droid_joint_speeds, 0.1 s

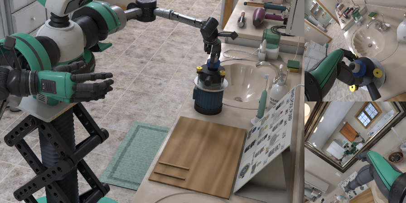R joints 21 52 40 117 -80 67 -111, 426 -334 585, 31 95 -4, 95 -31 6, 96, tips 15 -12 123, 21 106 124, 4 106 125, -13 107 122, -28 104 102. L joints 71 86 -65 100 53 -105 108, 404 570 248, 0 1 -100, 17 -99 -1, 60, tips 16 -9 125, 24 -83 126, 6 -84 126, -10 -40 66, -22 -39 59. Torso joints 283. Base. Camera 1015 -1106 1077, -41 75 -51, 87 50 4

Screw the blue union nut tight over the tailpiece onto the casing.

[0.00, -0.01, 0.01, 0.00, 0.00, 0.01, 0.00, 0.00, 0.000, 0.000, 0.000, 0.000, 0.000, 0.000, 0.000, 0.000, 0.000, 0.000, 0.000, 0.000, 0.000, 0.000, 0.000, -0.11, 0.48, -0.02, 0.46, 0.01, 0.82, -0.85, 0.45, -0.004, -0.017, 0.000, 0.000, -0.013, 0.000, 0.000, 0.022, 0.000, 0.000, 0.000, 0.000, 0.000, 0.000, 0.000, 0.000, 0.000, 0.000, 0.00]
